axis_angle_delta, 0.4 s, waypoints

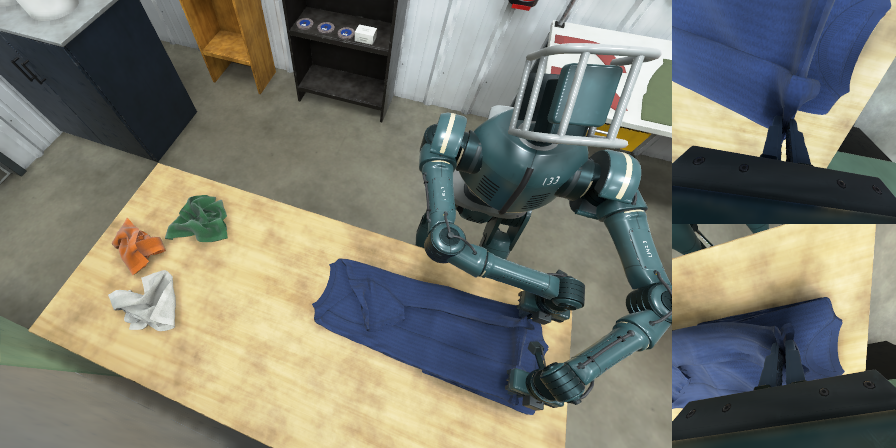R 375 153 949, 0 0 -100, 1 100 0, 7. L 592 146 953, 7 -1 -100, 1 100 -1, 7. Base. Camera 761 -262 1936, -43 -18 -88, -34 94 -3

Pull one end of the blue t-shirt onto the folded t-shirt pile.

right position: -0.2 2.6 -5.4; rotation: 0.84 -0.55 0.00 0.7; gripper: 0.7
left position: -0.2 2.6 -5.3; rotation: 0.52 -0.85 0.04 0.1; gripper: 0.7
